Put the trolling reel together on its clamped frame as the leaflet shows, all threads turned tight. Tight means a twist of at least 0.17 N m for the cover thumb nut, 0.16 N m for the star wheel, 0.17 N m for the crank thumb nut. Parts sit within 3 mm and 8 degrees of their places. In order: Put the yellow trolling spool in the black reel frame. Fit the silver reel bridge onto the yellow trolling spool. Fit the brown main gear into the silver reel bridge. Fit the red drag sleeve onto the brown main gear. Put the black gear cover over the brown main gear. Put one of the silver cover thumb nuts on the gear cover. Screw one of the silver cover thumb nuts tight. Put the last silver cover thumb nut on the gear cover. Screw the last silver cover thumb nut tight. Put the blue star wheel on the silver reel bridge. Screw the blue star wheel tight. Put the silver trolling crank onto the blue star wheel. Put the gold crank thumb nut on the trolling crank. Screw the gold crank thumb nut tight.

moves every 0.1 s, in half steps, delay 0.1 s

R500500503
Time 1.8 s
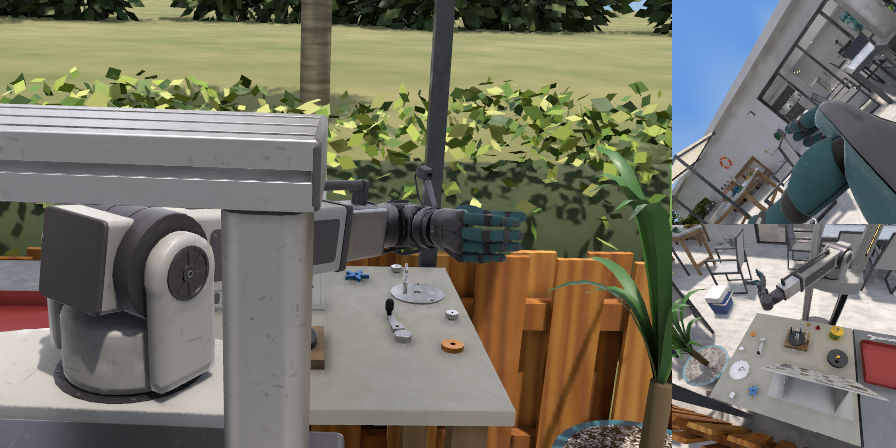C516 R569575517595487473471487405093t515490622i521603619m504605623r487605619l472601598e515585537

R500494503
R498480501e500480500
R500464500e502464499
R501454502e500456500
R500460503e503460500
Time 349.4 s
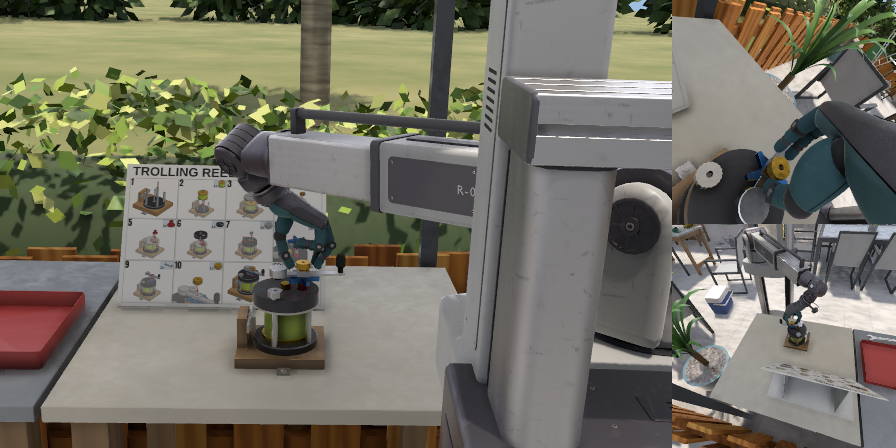C516 R491609566500600500596500527032t515524622i523571623m506571623r492531578l482532570e483558538

hold
hold
hold
hold
hold
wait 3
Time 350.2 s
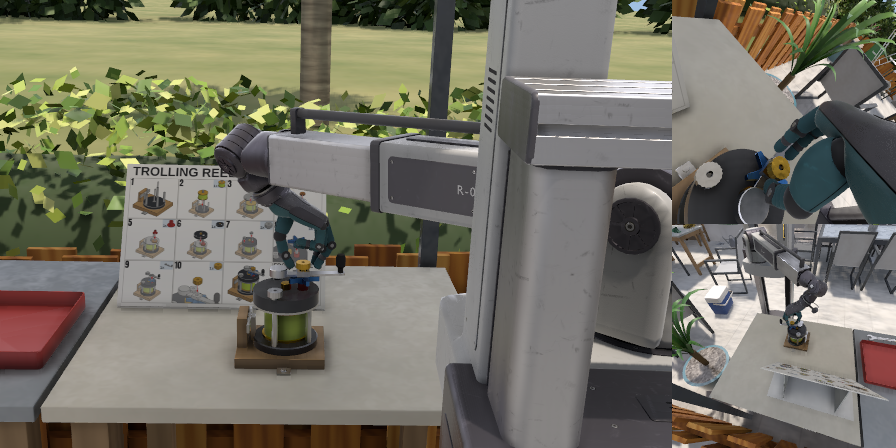C516 R491609566500600500596500527032t515524622i523571623m506571623r492531578l482532570e483558538

hold
hold
hold
hold
hold
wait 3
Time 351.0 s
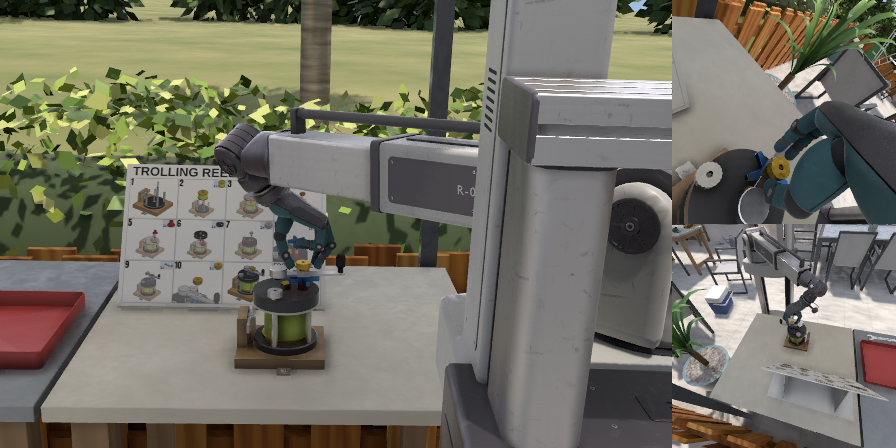C516 R491609566500600500596500527032t515524622i523571623m506571623r492531578l482532570e483558538

hold
hold
hold
hold
hold
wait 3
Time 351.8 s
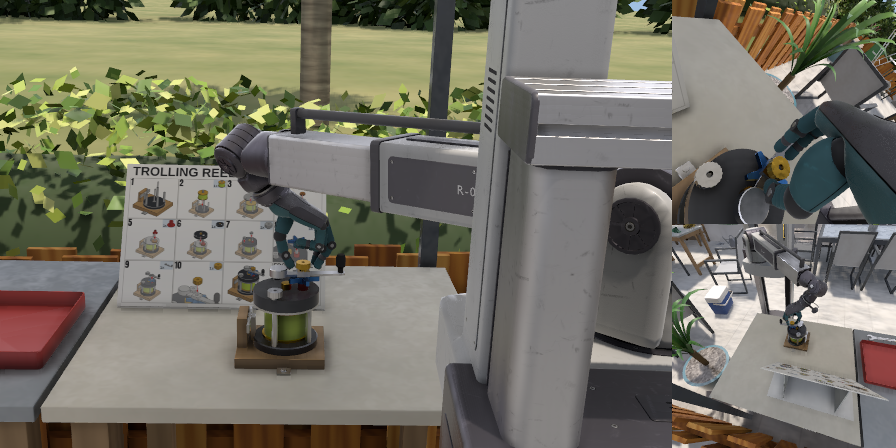C516 R491609566500600500596500527032t515524622i523571623m506571623r492531578l482532570e483558538

hold
hold
hold
R501500502500454500500
R501500502500408500500
R502500499500390500500
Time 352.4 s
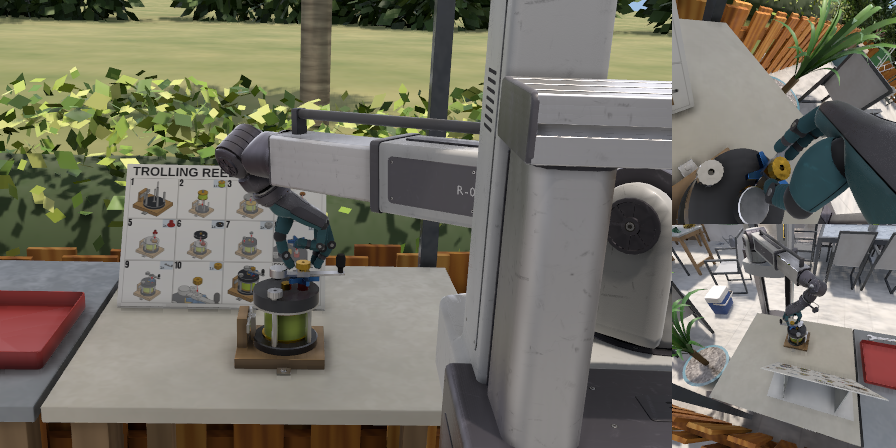C516 R491609566499600500592501539031t515525622i523571623m506571623r492531578l482532570e485558535

R499500498501390502500
R500498500501392502500
R502498499501390502500t500501500i500499500m500498500
R502498499501390502500t500505500i500496500m500495500
R502498499503390503500t500508500i500493500m500492500
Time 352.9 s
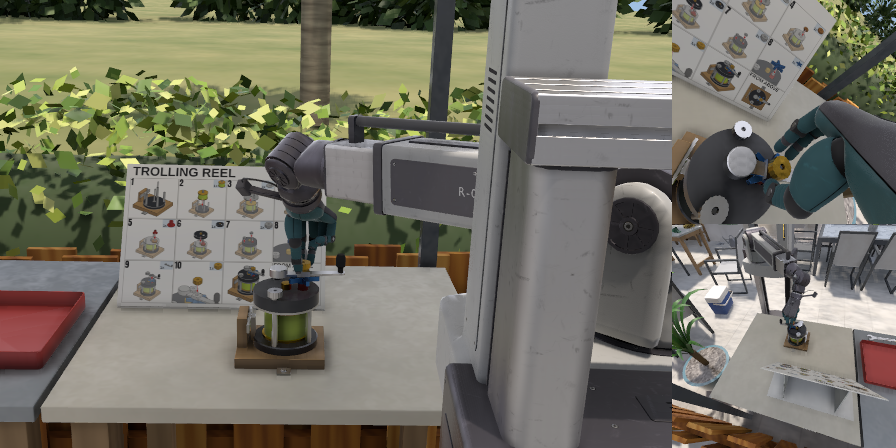C516 R490610566501600498515501599031t515525622i523571623m506571623r492531578l482532570e507557521

R504498502503392503500t500510500i500490499m500495500
R503498503503400503500t500504500i500496500m501500500
R501496504503436503500t500498500i500497500
R504496505501480504500t499511496i499497499m500492497r500500499l501500500
R504500505498536501500t501526489i498490497m499485495r500499496l501499497
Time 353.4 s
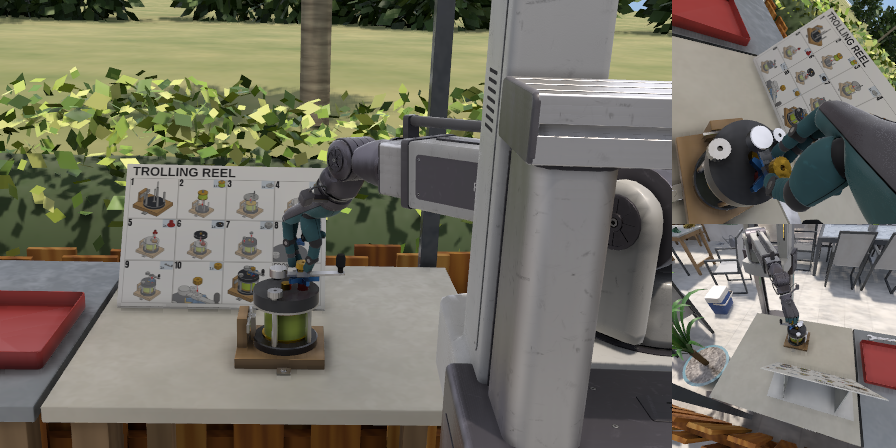C516 R490609565501600501432500574020t517529623i524563623m507566623r492531578l482532570e526557527

R503500503498580501500t504537481i498484494m499481492l502499496
R500500503498600501500t504533484i498486495m499484493r500499496
R502500506500608500500t505534483i497485495m498481491r500499496l502500496
R505498506500610500500i497488496m498479490r500499496l501500496
R508498506500610500500t510532484i498490497r500499496l501499496
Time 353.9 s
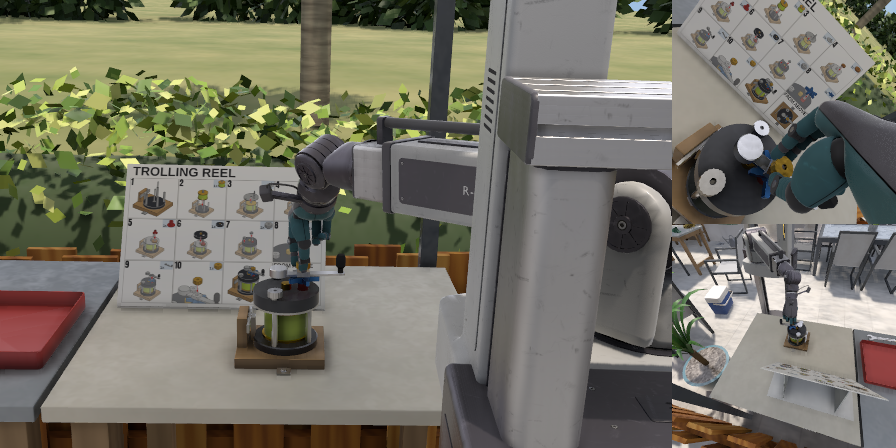C516 R490610565499600499484501599014t513533621i524558621m507566623r492530574l483531566e513557520

R511500507499610498500t513530485i498492497m500479490r500499496l501499496
R514500504497612497500t510527487i498497499m498481492r500499496l501500496
R516498500497612497500t501523489i499498499m497483493r500499496
R513498494496606498500t497513493i499496499m497483493
R506500492496572498500t495504498i500497499m498490496r500500499l500500502
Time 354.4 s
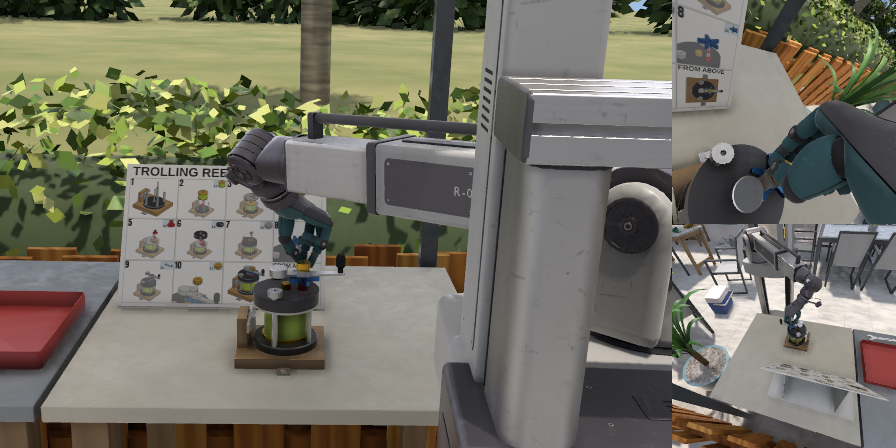C516 R491609568499600501583500556000t525550615i522556621m507562622r492528568l484531558e489557531

R502500493496530498500t492491503i500506501m499500499r500500503l501499505
Rt490478506i501514502m500508501r499503507l499501508
R501502492t490475506i501516502m500510501r499502507
Rt488471507i501510501r499502505l499501505
Rt486469506r500501503
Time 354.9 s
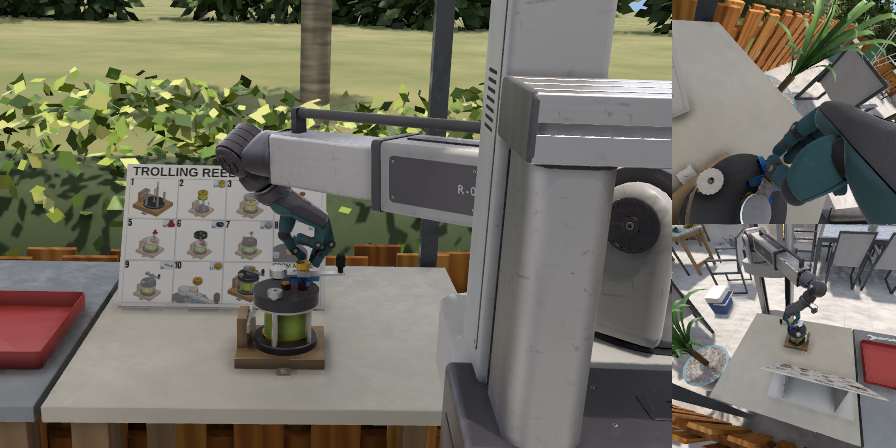C516 R492609567500600501596500526008t526544616i523567623m506568623r491530574l483531565e484557538

Rt484467506r500501502l500501502
Rt483474503l500501502
Rt494493501r500500501l500501504
Rt496496501m500499500l500501502
Rt498496501l500501502
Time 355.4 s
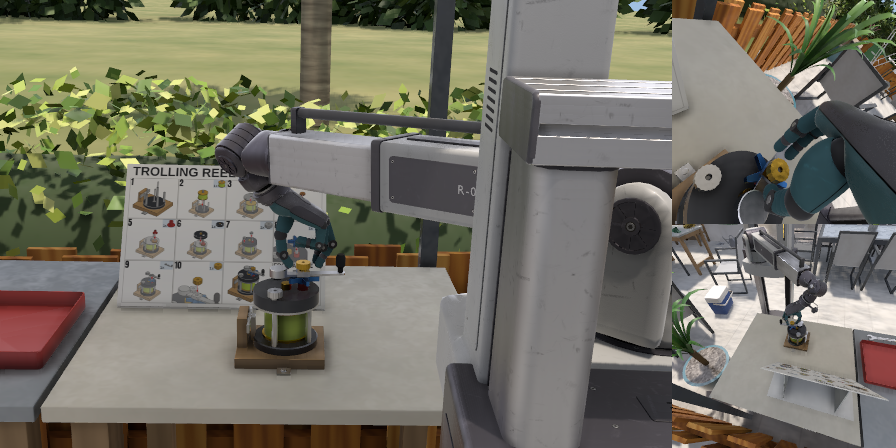C516 R491609566500600501596500526036t513520622i524571623m506572623r491531578l482532569e483557538

Rt500496501
R500502500t501496501l500500501
R500486500
R500468500t502497501
R501452502t503501500
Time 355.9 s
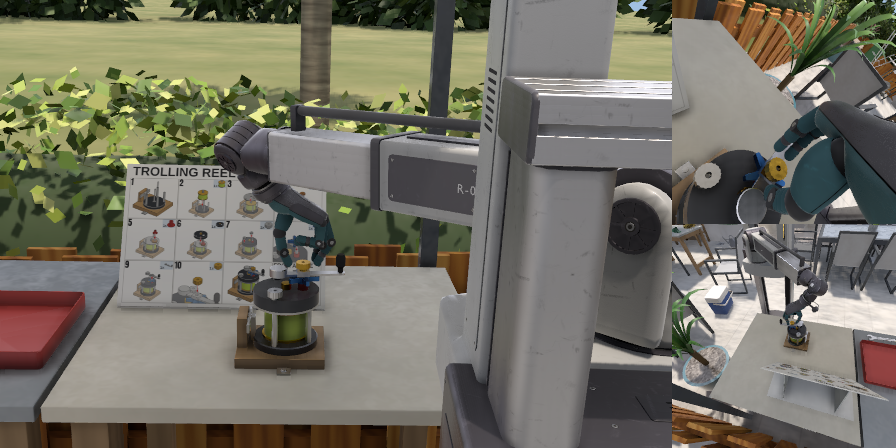C516 R491607566500600500596500527037t512519622i524571623m506571623r491531579l482532570e483556538

R503448503t503504500
R503466503t502505499
R501488502
R501498502
hold
hold
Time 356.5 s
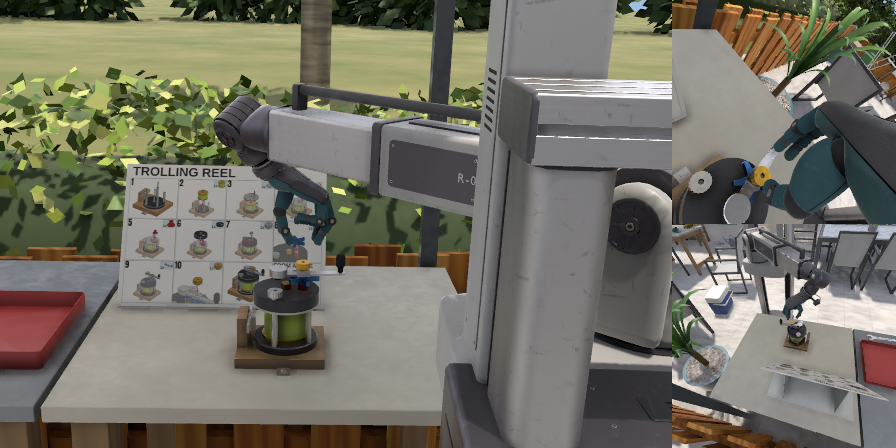C516 R491598566500600500596500527032t515524622i524571623m506571623r491531579l482532570e483548538

R507488496502488499500
R514472485503470495500
R525460471505454490500
R534454457507442489500
R539458451509438489500
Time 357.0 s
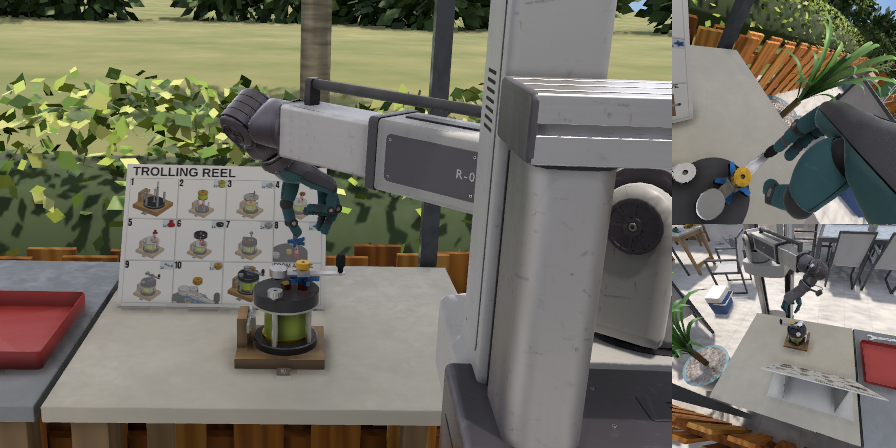C516 R494592561504600503586495551032t515524622i524571623m506571623r491531579l482532570e488545529

R541462449511436488500
R534470460511444491500
R525480471508456493500
R514490485505474496500
R506496498
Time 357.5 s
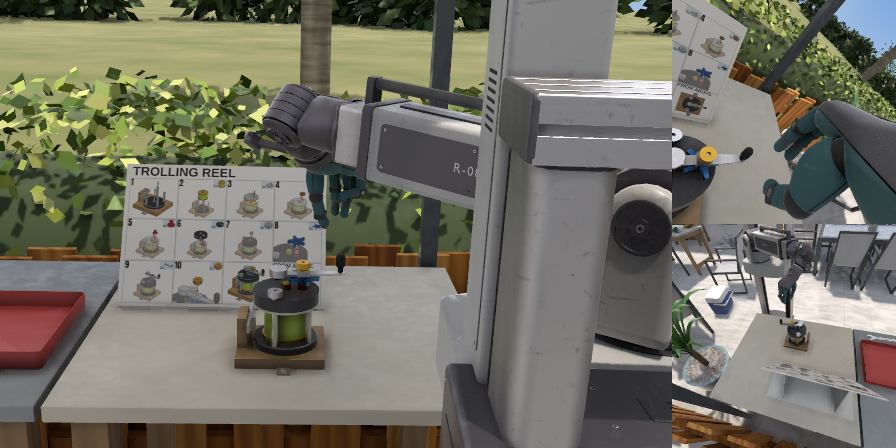C516 R503583550509599514549483585032t515524622i524571623m506571623r491531579l482532570e507541503

hold
hold
hold
hold
hold
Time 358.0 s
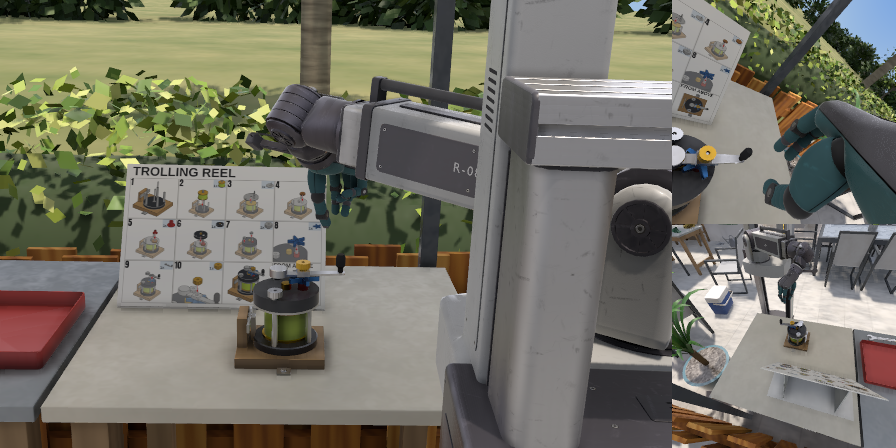C516 R503583550509598515548483586032t515524622i524571623m506571623r491531579l482532570e508541502

hold
hold
hold
hold
hold
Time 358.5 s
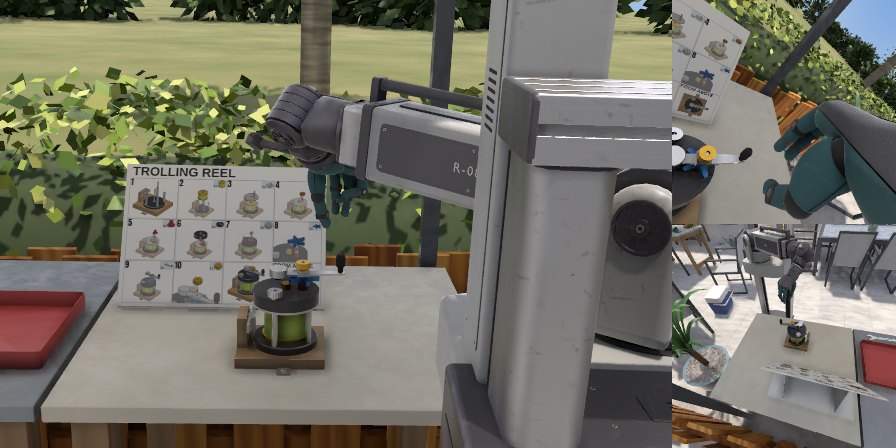C516 R503583550509598515548483586032t515524622i524571623m506571623r491531579l482532570e508541502

done
